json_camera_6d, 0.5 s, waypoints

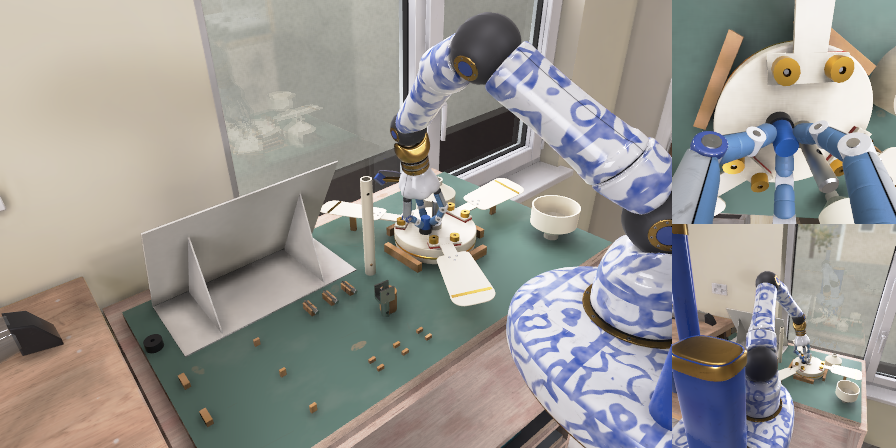R 209 -11 1187, 25 74 63, 77 -54 33, 18, tips 0 -16 145, 15 10 146, -15 9 145. Base. Camera 733, -8 -85 -52
{"arm": {"position": [0.209, -0.011, 1.187], "rotation": [-0.589, -0.404, 0.700, 0.770, -0.543, 0.334], "gripper": 0.018, "thumb": [0.000, -0.016, 0.145], "index": [0.015, 0.010, 0.146], "middle": [-0.015, 0.009, 0.145]}, "base": [0.000, 0.000, 0.000]}

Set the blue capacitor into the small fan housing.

{"arm": {"position": [0.209, -0.009, 1.188], "rotation": [-0.588, -0.402, 0.702, 0.770, -0.542, 0.336], "gripper": 0.024, "thumb": [0.000, -0.020, 0.145], "index": [0.017, 0.011, 0.146], "middle": [-0.017, 0.011, 0.146]}, "base": [0.000, 0.000, 0.000]}
